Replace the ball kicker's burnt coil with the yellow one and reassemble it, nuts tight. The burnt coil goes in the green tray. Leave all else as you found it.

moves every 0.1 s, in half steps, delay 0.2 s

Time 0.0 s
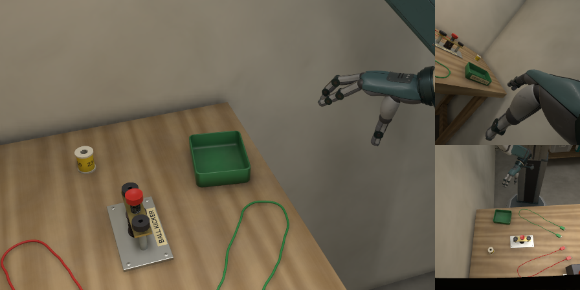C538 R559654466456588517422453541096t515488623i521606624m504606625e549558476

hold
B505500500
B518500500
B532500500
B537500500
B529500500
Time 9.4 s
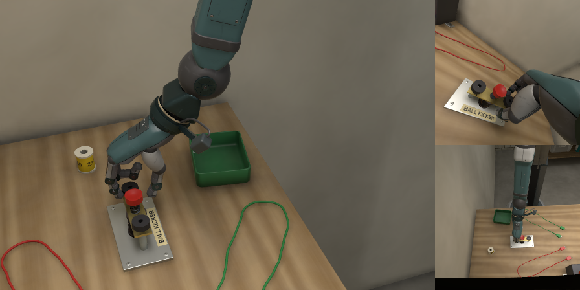C538 R465661426500600500400500494019t515524624i515573626m506543574e526527433

R527498560499510502500
R558498525t490510499i500501500
R554502471500494500500t496506499
R521500432500486500500t499501500
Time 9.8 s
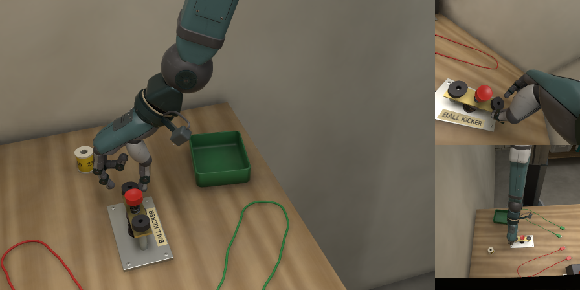C538 R461661434500600500400500500022t518520625i515569625m506543574e526528438

R473502437501488498500
R442502472t501499500i503488499
R445498527500506500500i501494499
R481498567500514500500i500498500
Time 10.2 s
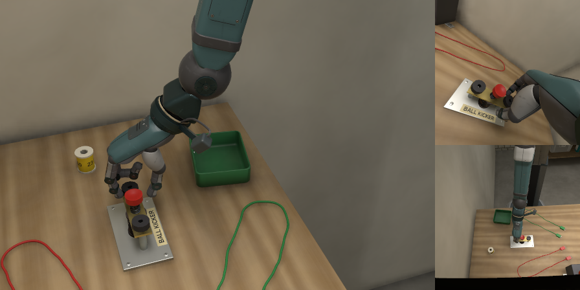C538 R463661425500600500400500494018t514524624i515572626m506543574e526528433

R530498559i499500500
R558500525t489510499
R552502470500494500500t496506499
R519498430500488500500t499502500
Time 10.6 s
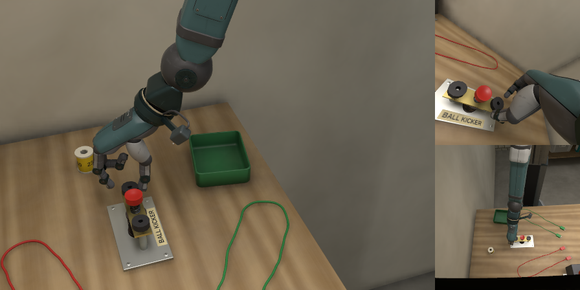C538 R461661434500600500400500500022t518519625i516569625m506543574e526528438

R473500437500488500500
R442502472501496498500i503488499
R447498527500506500500i501496500
R482500568500512500500i500499500
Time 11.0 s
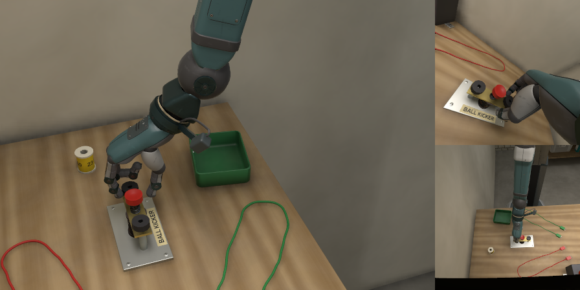C538 R465661426500600500400500494019t515524624i514573626m506543574e526527433

R528498561499510502500
R558498525t492509499
R552500470500494500500t496506499
R521500432500486500500t499501500
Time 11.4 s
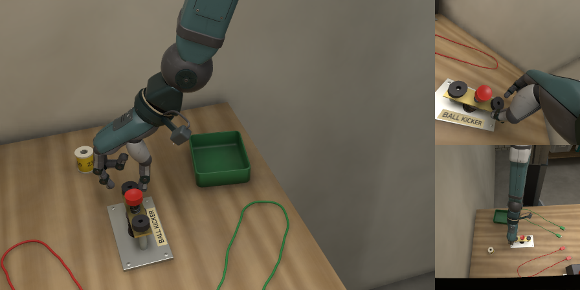C538 R461661434500600500400500500021t518520625i515569625m506543574e526528438

R473502437501488498500
R442502472i502488499
R446498529500506500500
R475500568500512500500i500499500
